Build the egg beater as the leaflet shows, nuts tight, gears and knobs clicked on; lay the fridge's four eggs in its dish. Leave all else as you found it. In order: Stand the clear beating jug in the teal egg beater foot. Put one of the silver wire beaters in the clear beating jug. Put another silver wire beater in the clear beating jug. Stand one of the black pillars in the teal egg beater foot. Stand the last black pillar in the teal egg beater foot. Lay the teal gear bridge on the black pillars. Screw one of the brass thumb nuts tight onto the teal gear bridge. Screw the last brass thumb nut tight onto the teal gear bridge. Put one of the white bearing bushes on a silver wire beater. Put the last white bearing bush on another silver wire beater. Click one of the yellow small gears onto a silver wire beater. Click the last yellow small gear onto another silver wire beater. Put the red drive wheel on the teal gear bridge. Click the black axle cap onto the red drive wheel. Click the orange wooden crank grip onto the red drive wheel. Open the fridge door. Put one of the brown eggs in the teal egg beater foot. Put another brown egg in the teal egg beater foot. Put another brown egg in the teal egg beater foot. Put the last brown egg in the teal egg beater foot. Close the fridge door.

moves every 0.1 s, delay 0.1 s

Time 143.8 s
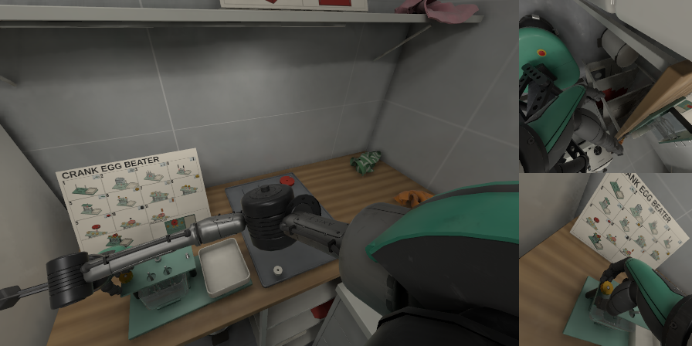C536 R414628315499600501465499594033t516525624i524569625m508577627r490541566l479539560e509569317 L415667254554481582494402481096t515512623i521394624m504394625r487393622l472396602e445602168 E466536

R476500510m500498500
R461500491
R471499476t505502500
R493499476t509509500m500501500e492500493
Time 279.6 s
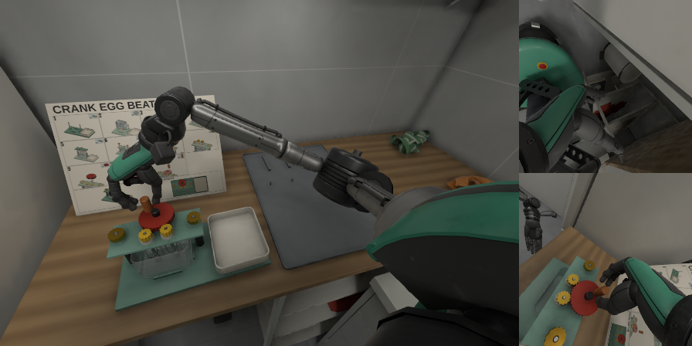C540 R443583326500600500403500476028t515526625i524568626m507569626r490540566l478539559e544564327 L419664247555481582494402482096t515512623i521394624m504394625r487393622l472396602e450600163 E466536

R500500500t500506500i500494500m500494500
Rt500506500i500494500m500494500
Rt500506500i500494500m500494500
Rt500501500i500494500m500494500
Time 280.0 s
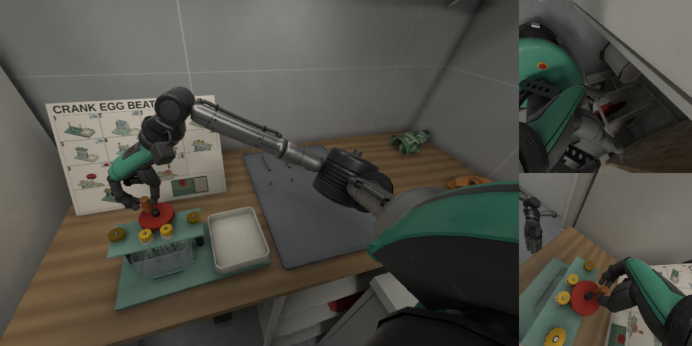C539 R443583326500600500403500476018t515530625i524563626m507563626r490540566l478539559e544564327 L419664247555481582494402482096t515512623i521394624m504394625r487393622l472396602e450600163 E466536

Rt500500499i500494499m500494499
Ri500494500m500499499
Ri500494500
Rt500505499i499500499m500498499
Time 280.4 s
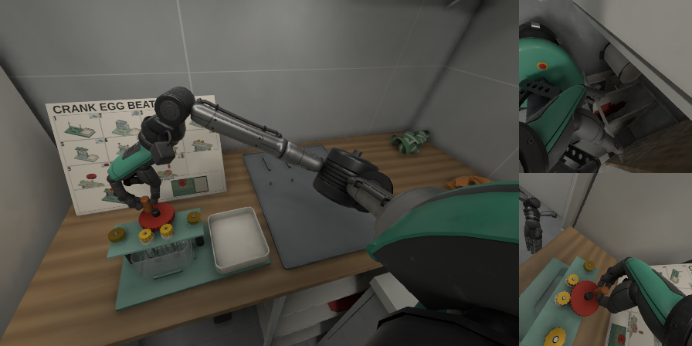C539 R443583326500600500403500476013t515530625i524557626m507558626r490540566l478539559e544564327 L419664247555481582494402482096t515512623i521394624m504394625r487393622l472396602e450600163 E466536

Rt501508499i499500499m499496499r500500498l501501498
Rr500500497
Rt501506499i499498499r500500497l501500497
Rr500500497l500500498
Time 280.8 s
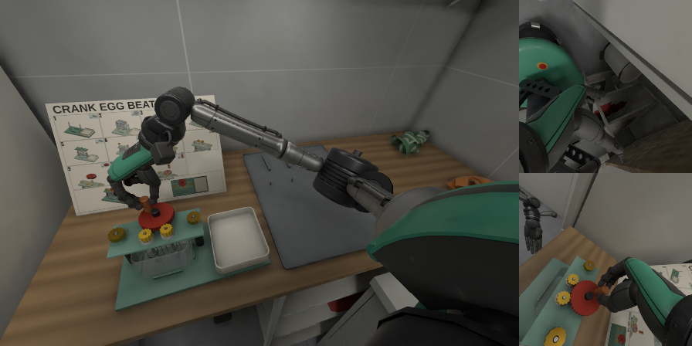C540 R443583326500600500403500476011t515531625i524557626m506558626r490540564l479540558e544564327 L419664247555481582494402482096t515512623i521394624m504394625r487393622l472396602e450600163 E466536

Rl500500498
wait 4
R500499500
R500498500
R500497500
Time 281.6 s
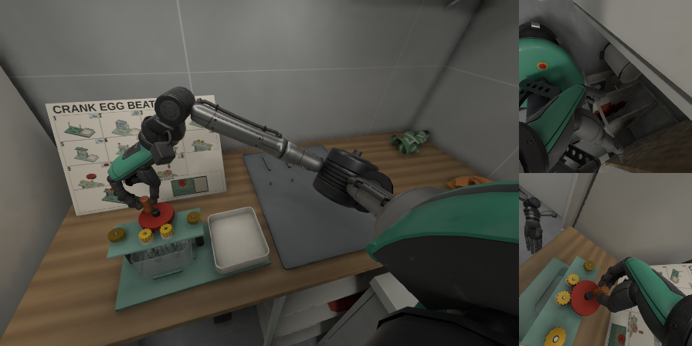C540 R443583326500600500403500476011t515531625i523557625m506558626r490540561l479540555e544564327 L419664247555481582494402482096t515512623i521394624m504394625r487393622l472396602e450600163 E466536

Rt499505499r500501499
hold
hold
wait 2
R500498500
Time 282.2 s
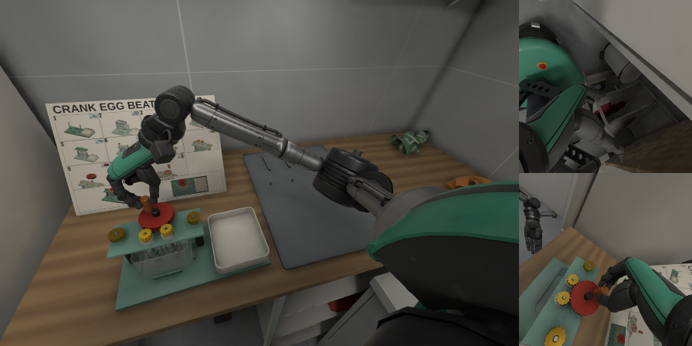C540 R443582326500600500403500476012t515531625i523557625m506558625r490541561l479540555e544563328 L419664247555481582494402482096t515512623i521394624m504394625r487393622l472396602e450600163 E466536

R500497500
hold
R500498499
hold
hold
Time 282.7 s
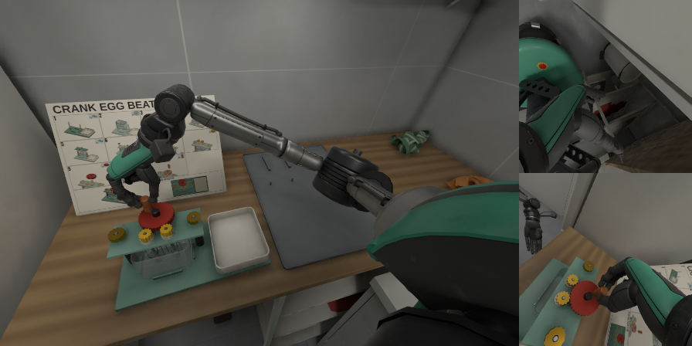C540 R443582326500600500403500476012t514531625i523557625m506558625r490541561l479540555e544563328 L419664247555481582494402482096t515512623i521394624m504394625r487393622l472396602e450600163 E466536

hold
Rt500503499i500499500m500499500
Rt500501500i500501500m500499500
Rt500499500m500501500
Rt500498500i500502500m500502500
Rt500498500i500502500m500503500
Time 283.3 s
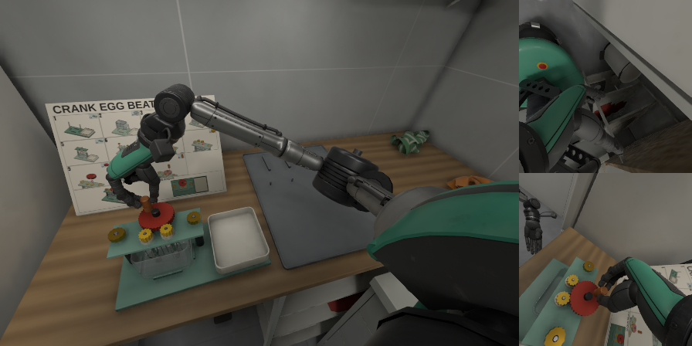C540 R443582326500600500403500476013t514530625i524558625m506558626r490541561l479540555e544563328 L419664247555481582494402482096t515512623i521394624m504394625r487393622l472396602e450600163 E466536

Rt500497500i500503500m500503500
Rt501493500i500509500m500509500r500500502l500500502
Rt501492499i500512500m500512499
Rt501495499i500510500l500499502
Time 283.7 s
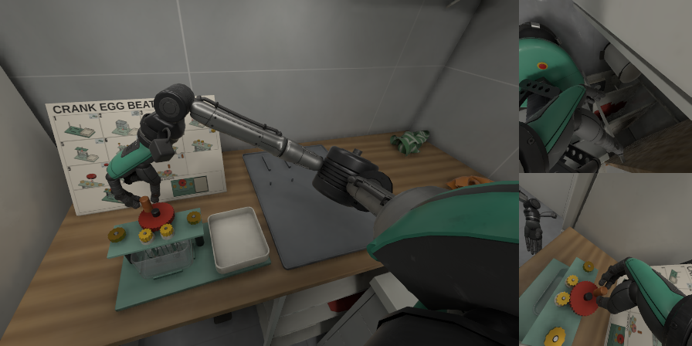C539 R443582325500600500403500476022t514526625i523562625m506563626r490541561l479540556e544563328 L419664247555481582494402482096t515512623i521394624m504394625r487393622l472396602e450600163 E466536

Rr500500502l500500502
hold
Rr500500502l501500502
hold
R500499500r500499501
